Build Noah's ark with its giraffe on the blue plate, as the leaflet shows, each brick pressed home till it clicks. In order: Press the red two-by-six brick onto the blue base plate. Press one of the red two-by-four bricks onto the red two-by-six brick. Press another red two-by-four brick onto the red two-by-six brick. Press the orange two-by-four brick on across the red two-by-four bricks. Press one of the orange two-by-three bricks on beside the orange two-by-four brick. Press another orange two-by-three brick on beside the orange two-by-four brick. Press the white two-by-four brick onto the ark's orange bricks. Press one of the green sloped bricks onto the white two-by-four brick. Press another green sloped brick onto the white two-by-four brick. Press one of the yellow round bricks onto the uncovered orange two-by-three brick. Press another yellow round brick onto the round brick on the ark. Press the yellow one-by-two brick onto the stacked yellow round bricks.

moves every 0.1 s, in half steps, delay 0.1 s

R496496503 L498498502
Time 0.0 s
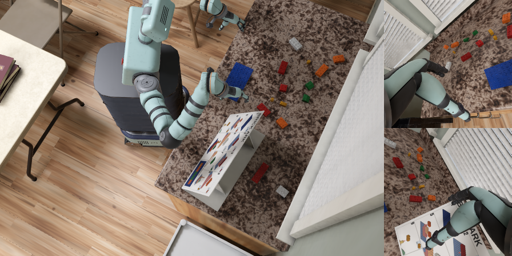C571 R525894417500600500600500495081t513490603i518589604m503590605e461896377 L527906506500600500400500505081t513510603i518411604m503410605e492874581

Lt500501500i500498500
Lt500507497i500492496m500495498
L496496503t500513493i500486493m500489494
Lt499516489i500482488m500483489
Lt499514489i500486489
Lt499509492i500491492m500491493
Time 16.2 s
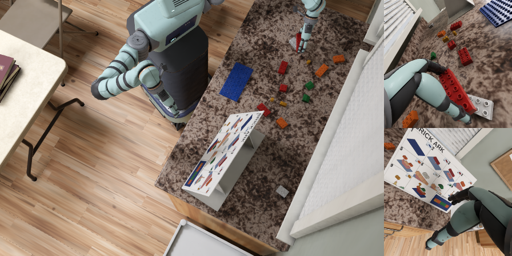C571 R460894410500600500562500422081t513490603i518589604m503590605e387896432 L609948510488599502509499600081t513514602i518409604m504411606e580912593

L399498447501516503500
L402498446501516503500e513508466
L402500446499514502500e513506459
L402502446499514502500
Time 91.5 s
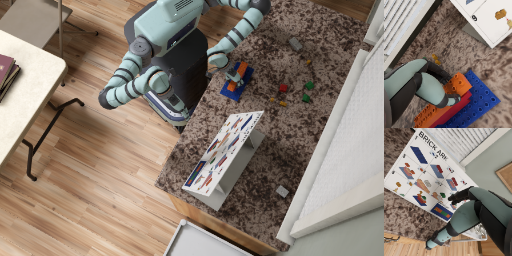C571 R470894405500600500568500427081t513490603i518589604m503590605e396896421 L529949459500600500412500547026t512481604i518443605m504442605e557887524

L500504503
L500506503
L500504503t503480494m500508497
hold
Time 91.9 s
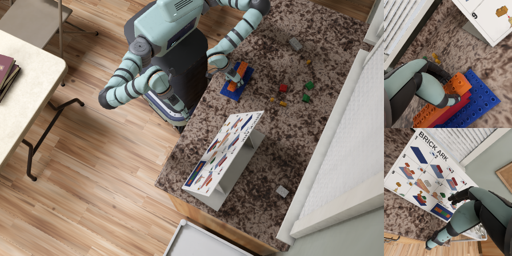C571 R470894405500600500568500427081t513490603i518589604m503590605e396896421 L530950459501600501411501546026t512481604i518443605m504442605e557887523

hold
L500506503t503473491i499518494m500509497
L500510503t504471490i499519494m500510497
L499512504
L499512504
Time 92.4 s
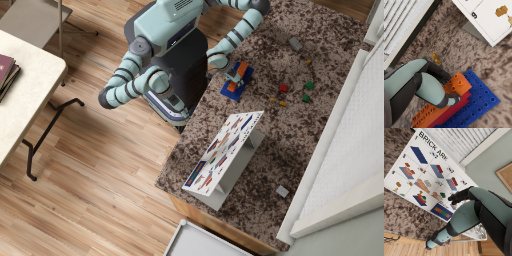C571 R470894405500600500568500427081t513490603i518589604m503590605e396896421 L530951459501600501411501546026t513481604i517443605m503442605e557888523

L500514503
L500516503
hold
hold
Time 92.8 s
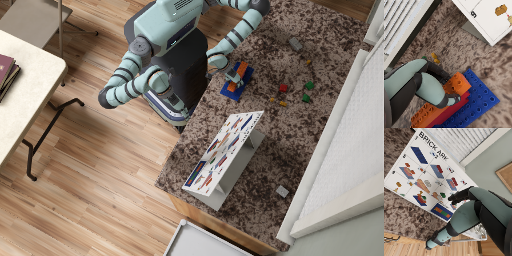C571 R470894405500600500568500427081t513490603i518589604m503590605e396896421 L530952459502600500411501547026t512481604i517443605m503442605e557888523

L500506503t502478494i500515496m501507498e507514497
L500498503t501492499i500505499m500503500e506510499
L500498503t500501500i500499500m500499500e502500501
L499498504t500501500
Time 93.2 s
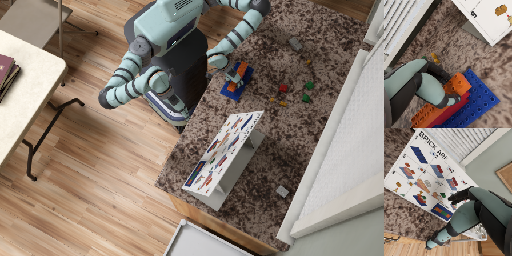C571 R470894405500600500568500427081t513490603i518589604m503590605e396896421 L530951459501600501411501547027t512482604i517443606m503442605e558889523

Lt500501500i500498500m500498500
L499494504t500501500i500498500m500497500
L500476503t500505500i500493500m500494500
L504460505t501507500i500491500m500492500
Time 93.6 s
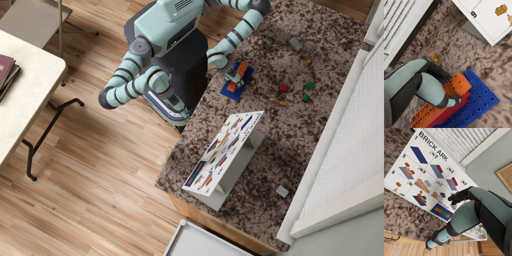C571 R470894405500600500568500427081t513490603i518589604m503590605e396896421 L530951459501600501411501546031t512484604i517440606m503440605e557888523

L517458517499494502500
L537466531500486500500
L560478547500476500500t500501500
L578488560500470500500e533496558
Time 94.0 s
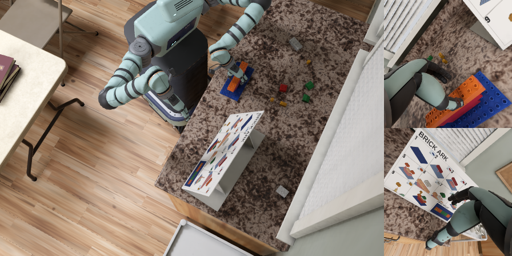C571 R470894405500600500568500427081t513490603i518589604m503590605e396896421 L534943462501600501409500542046t513490604i517432606m503432605e558883529

L584494565500470500500
L586500566500468500500
L584502565501468498500
L584504565501468498500
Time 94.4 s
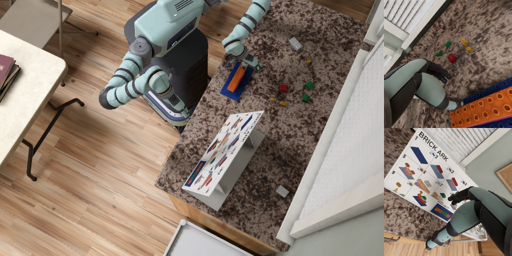C571 R471894405500600500569500427081t513490603i518589604m503590605e396896421 L552942476500600500402500520046t513490604i517431606m503432605e566882543

L583508566500468500500
L584510565500468500500
L584510565501468498500
L584512565501468498500e518524550
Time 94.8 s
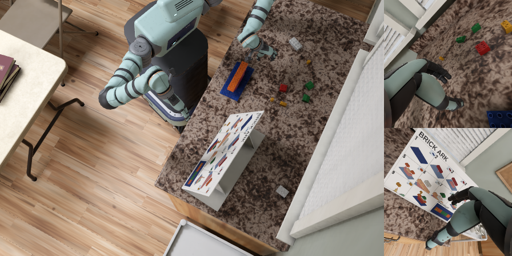C571 R470894405500600500568500427081t513490603i518589604m503590605e396896421 L570944489500600500400500495046t513490604i517431606m503432605e570884558

L582514563501468498500
L582516563501468498500
L582518563498468499500
L581518562498470499500
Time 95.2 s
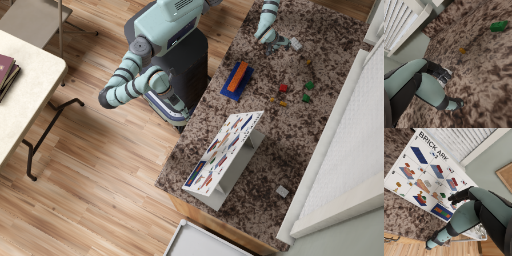C571 R470894405500600500568500427081t513490603i518589604m503590605e396896421 L589948503500600501404500471046t513490604i517431606m503432605e574888570

L574520558501470498500
L563518550501470498500
L547514538501474498500
L529508525500480497500
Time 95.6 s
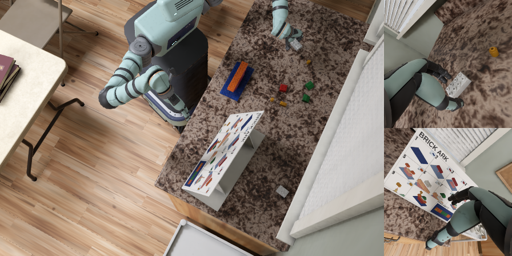C571 R471894405500600500568500427081t513490603i518589604m503590605e396896421 L606953516500600500414500449046t513490604i517431606m503432605e575893577

L514502512
L502498504500498500500
hold
hold
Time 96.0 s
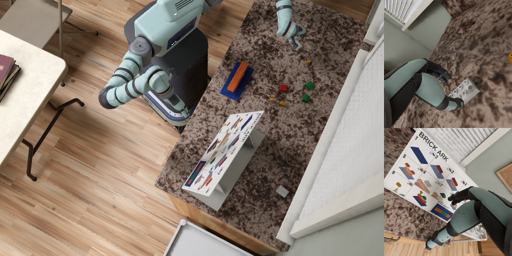C571 R471894405500600500568500427081t513490603i518589604m503590605e396896421 L610954519500600500419500442046t513490604i517431606m503432605e575894577

hold
hold
L499512502t500494500i501505500m500505500
L499526502
L499530502i500505500m500505500
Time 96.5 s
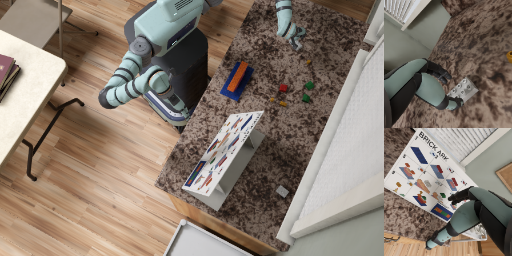C571 R471894405500600500568500427081t513490603i518589604m503590605e396896421 L610956519500600500419500442041t513488604i518434606m503434605e575894577

L499526502t500496500i500506500m500505500
L498518503t500496500i500506500m500505500
L499508502t500496500i500506500m500505500
L497500500t500496500i500506500m500505500
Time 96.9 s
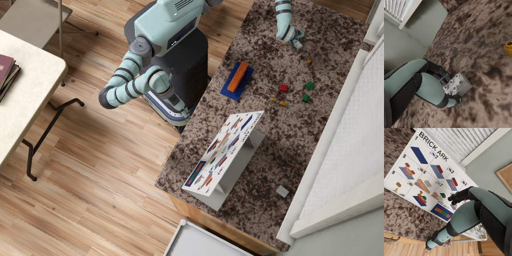C571 R471894405500600500568500427081t513490603i518589604m503590605e396896421 L610962519500600500419500442030t513483604i518440606m503440605e576896576

Li500503499m500501500
Lt501489498i500507498m500502499
L499498502t501481495i499512496m501504498
L499488502t502479494i499513496m501506498
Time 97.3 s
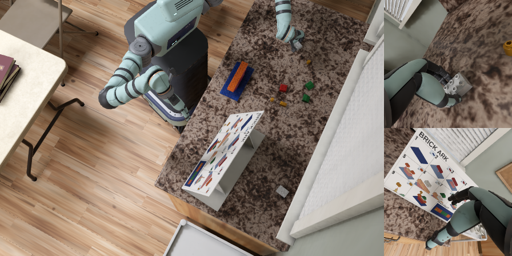C571 R471894405500600500568500427081t513490603i518589604m503590605e396896421 L610962519500600500419500442028t513482605i518442605m503442605e576896576

L499476502t502479494i499515496m500507498
L499464502m500508498
L498458503
L498468503
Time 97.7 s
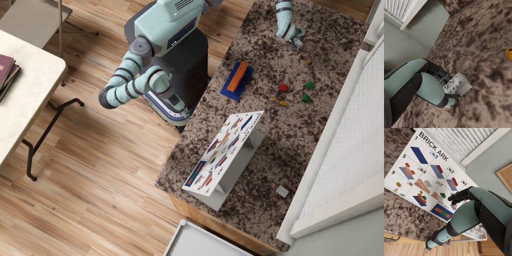C571 R471894405500600500568500427081t513490603i518589604m503590605e396896421 L610957519500600500419500442026t513481604i518443606m503442605e576895576

L499482502
L500490500
hold
hold
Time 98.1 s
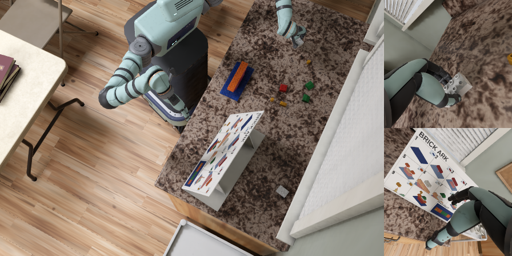C571 R471894405500600500568500427081t513490603i518589604m503590605e396896421 L610953519500600500419500442026t513481604i518443606m503442605e575893577

hold
L481492492500508500500
L462484478500518500500
L442478464500528500500
L426474452500532500500
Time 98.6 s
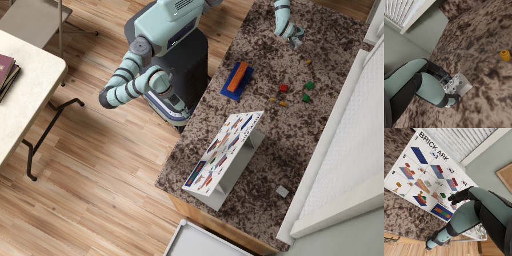C571 R471894405500600500568500427081t513490603i518589604m503590605e396896421 L606952516500600500415500447026t513481604i518443606m503442605e575893577

L418472447500534500500
L415474444500534500500
L415476444500534500500
L416478445499534502500
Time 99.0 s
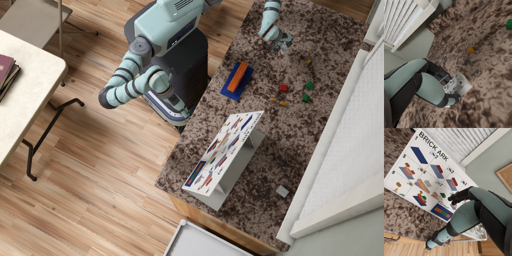C571 R471894405500600500568500427081t513490603i518589604m503590605e396896421 L589947504501600500404501471026t513481604i518443606m503442605e573888571

L415480444499534502500
L415480444500534500500
L415480444500534500500
L415482444499534502500
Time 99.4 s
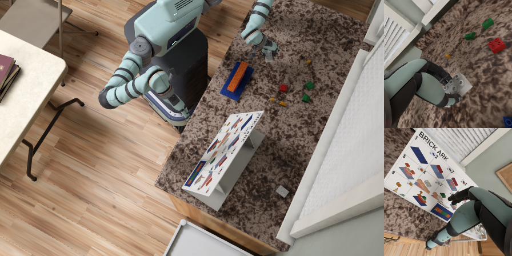C571 R471894405500600500568500427081t513490603i518589604m503590605e396896421 L570943492501600500400501497026t513481604i518443606m503442605e570883560

L413486446499534502500
L416486445499534502500e481500437
L416490445499534502500e481506437
L418494446499534502500e481508440
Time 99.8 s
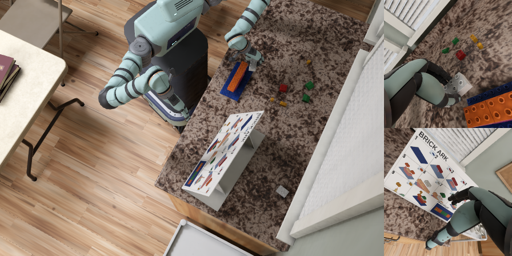C571 R470894405500600500568500427081t513490603i518589604m503590605e396896421 L551940479502600500403501523026t513481604i518443606m503442605e566880547

L426502452499532502500e480512442
L441510463499526502500e488518452
L465518480499516502500
L487520494
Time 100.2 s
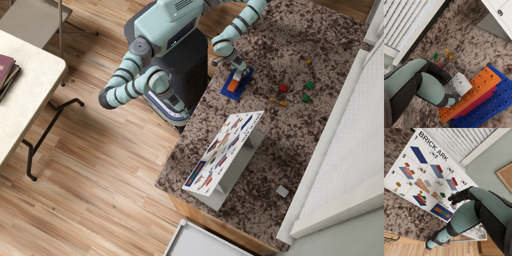C571 R470894405500600500568500427081t513490603i518589604m503590605e396896421 L536940469501600500410501543026t513481604i518443606m503442605e561882534

L499512502
hold
L500498503
hold
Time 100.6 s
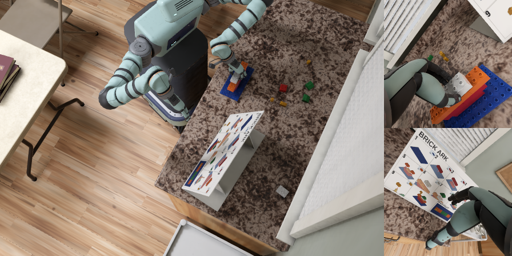C571 R471894405500600500568500427081t513490603i518589604m503590605e396896421 L533944467501600500412501548026t513481604i518443606m503442605e561884532

hold
hold
hold
L503498502
hold
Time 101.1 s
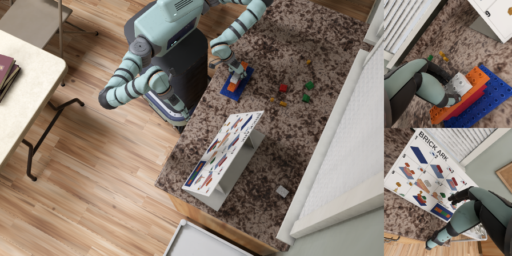C571 R470894405500600500568500427081t513490603i518589604m503590605e396896421 L533944467501600500412501548026t513481604i518443606m503442605e561884532

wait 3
L500498503
L500504503
L500510503
hold
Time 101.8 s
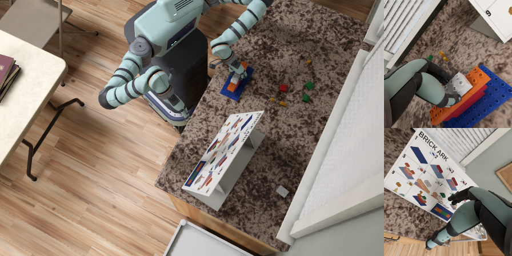C571 R470894405500600500568500427081t513490603i518589604m503590605e396896421 L533945466501600500412501548026t513481604i518443606m503442605e562884532

L499504504
hold
hold
L500506503t503475492i500517495m500508497
L500510503t505464484i499524490m500513495
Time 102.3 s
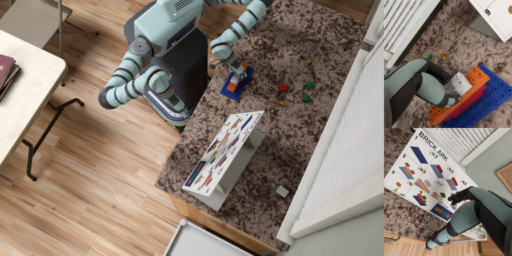C571 R470894405500600500568500427081t513490603i518589604m503590605e396896421 L533945466501600499412501548026t513481604i518443606m503442605e562885532

L500514503t505462483i499526489
L500518503
L502520504i502526489
L502522504
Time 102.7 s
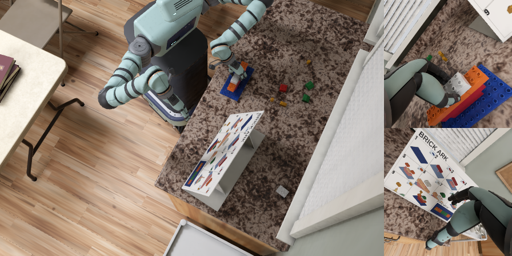C571 R470894405500600500568500427081t513490603i518589604m503590605e396896421 L533946466501600499412501548025t512480604i516443605m502443605e562885532

L502522504
L500524503
L500524503
hold
hold
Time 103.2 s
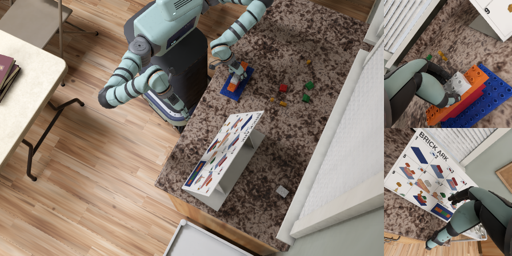C571 R470894406500600500568500427081t513490603i518589604m503590605e396896421 L533947466501600499412502548025t513481604i518443605m503443604e562886531

L500510503t502479494i499514496m501507498
L500498503t500499500i500500501m500500501
L500498503t500501500i500499500m500499500
L499498504t500501500i500498500m500498500
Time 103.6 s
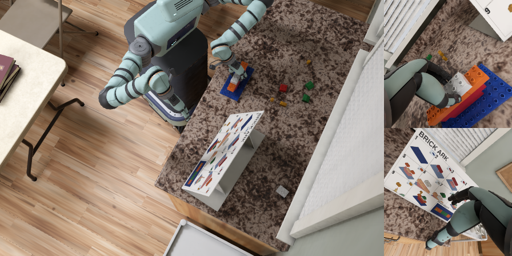C571 R471894405500600500568500427081t513490603i518589604m503590605e397896421 L534946466501600500412501548027t513482604i518443606m503442605e562885532

Lt500500499i500498499m500498499
L499492504t500501500i500497500m500497500
L499474504t500507500i500492500m500492501
L505458503500498500500t500508500i500491500m500491501
